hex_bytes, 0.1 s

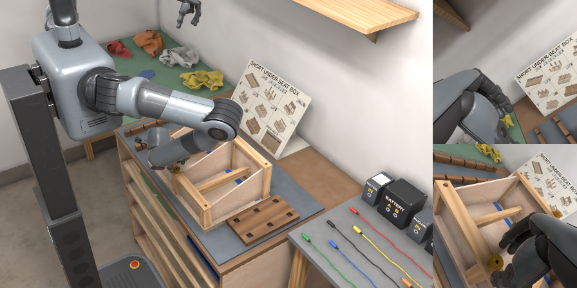R -140 1030 1168, 1 100 -1, 49 0 87, 38, tips 17 20 123, 26 74 125, 6 74 125, -13 40 66. L -95 685 1647, 1 100 0, -83 0 -55, 54, tips 17 13 122, 24 -58 126, 6 -57 124, -12 -33 68. Base. Camera 1196, 0 62 78, 100 -1 0

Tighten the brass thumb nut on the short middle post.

7FD8037FE7FE7FE5589958008008008008008008008008008008008008008008008008008006FC800800800800800800800800800800800800800800800
